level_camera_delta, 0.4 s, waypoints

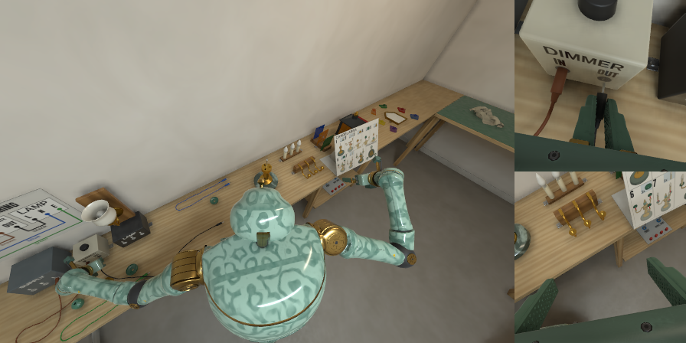R 496 742 551, -15 77 62, 97 1 22, 110. L -810 1000 211, -31 81 50, 84 -2 55, 12. Base. Camera 1048, 0 78 62, 100 1 0

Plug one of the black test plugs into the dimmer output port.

R500500500 L493500509500501500489
